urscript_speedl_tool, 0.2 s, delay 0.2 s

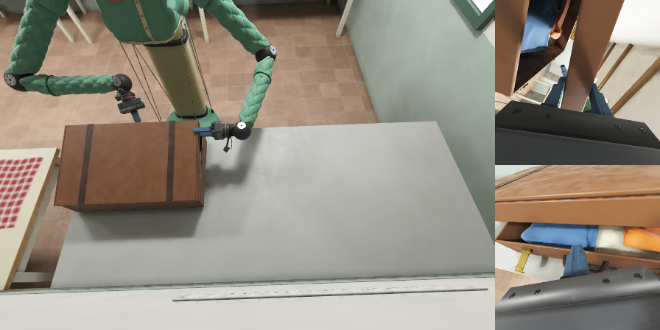R -560 941 684, 31 58 -76, -93 0 -37, 0. L -252 899 606, -100 0 -3, 1 -97 -24, 44. Base. Camera 1894, -2 90 43, 100 2 0

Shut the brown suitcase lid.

speedl(in_tool([-0.011, 0.023, -0.011, -0.04, 0.08, 0.02]), a=5) # right
rq_move(255) # right
speedl(in_tool([0.000, -0.006, 0.002, -0.01, 0.01, 0.01]), a=5) # left
rq_move(156) # left
set_base([0.000, 0.000, 0.00])
